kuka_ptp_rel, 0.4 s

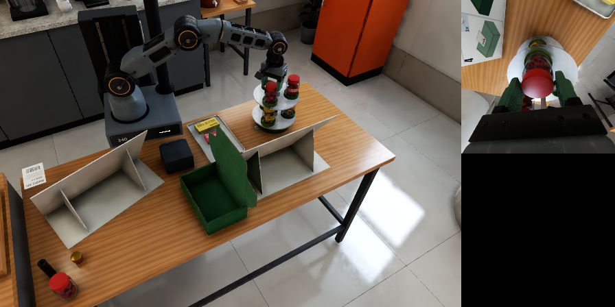R joints -82 52 54 0 73 -51, 148 596 1057, 0 0 -100, -74 -68 0, 58. Torso joints 580. Base. Camera 1212 97 1864, -66 20 -73, 28 96 0

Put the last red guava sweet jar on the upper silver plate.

PTP_REL {A1 0.09, A2 -0.28, A3 -0.53, A4 0.00, A5 0.80, A6 -0.09}
GRIP(61.8)
